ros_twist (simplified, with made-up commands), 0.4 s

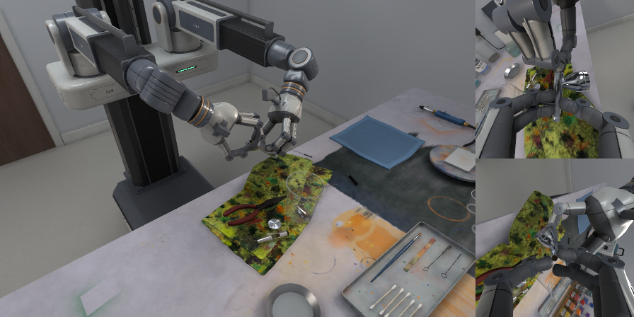R 709 4 133, 25 69 -67, 15 66 74, 2, tips 0 -11 129, 12 11 131, -12 4 129. L 718 34 101, 32 -73 -60, -91 -6 -42, 5, tips 0 15 130, 12 -7 131, -12 -7 131. Camera 1149 -351 543, -65 44 -62, 59 81 -3

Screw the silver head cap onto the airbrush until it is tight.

right_twist: {linear: {x: -0.005, y: -0.004, z: -0.008}, angular: {x: 0.45, y: 1.20, z: -1.16}}
right_gripper: {position: 0.000}
right_thumb: {thumb_x: 0.000, thumb_y: 0.000, thumb_z: 0.000}
right_index: {index_x: 0.000, index_y: -0.003, index_z: -0.002}
right_middle: {middle_x: 0.000, middle_y: 0.000, middle_z: 0.000}
left_twist: {linear: {x: 0.000, y: 0.000, z: 0.000}, angular: {x: 0.00, y: 0.00, z: 0.00}}
left_gripper: {position: 0.000}
left_thumb: {thumb_x: 0.000, thumb_y: 0.000, thumb_z: 0.000}
left_index: {index_x: 0.000, index_y: 0.000, index_z: 0.000}
left_middle: {middle_x: 0.000, middle_y: 0.000, middle_z: 0.000}
